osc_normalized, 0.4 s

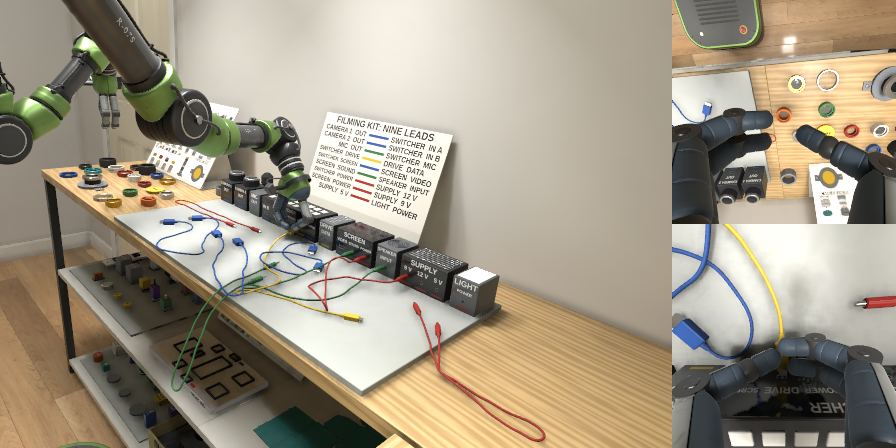R 626 -100 35, -4 0 -100, -10 100 0, 1, tips 0 -11 129, 12 4 128, -12 10 130. L 371 370 230, 0 0 -100, 18 98 0, 20, tips 0 19 130, 12 -18 131, -12 -18 131. Base. Camera -92 -966 447, 67 66 -33, 72 -69 7

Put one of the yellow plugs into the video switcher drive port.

[0.023, 0.002, 0.002, 0.000, 0.000, 0.000, 1.00, 0.000, 0.000, 0.000, 0.000, 0.000, 0.000, 0.000, 0.000, 0.000, 0.000, 0.000, 0.000, 0.000, 0.000, 0.000, 0.67, 0.000, 0.000, 0.000, 0.000, 0.000, 0.000, 0.000, 0.000, 0.000, 0.000, 0.000, 0.000]
